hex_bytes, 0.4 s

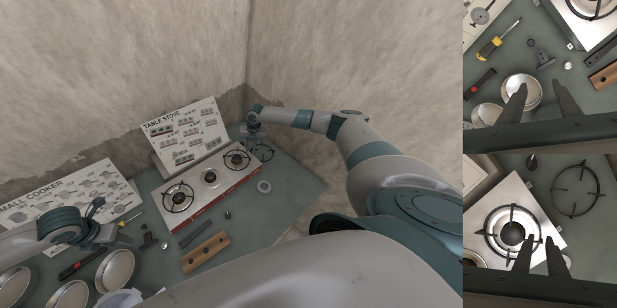R 108 689 571, 0 100 0, 100 0 -10, 25. L -417 665 98, 0 100 0, 100 0 10, 53. Base. Camera 852, 0 78 62, 100 0 0

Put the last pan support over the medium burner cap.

A45ACFA558087EA7DCCEE8028047FF800800800954800800800
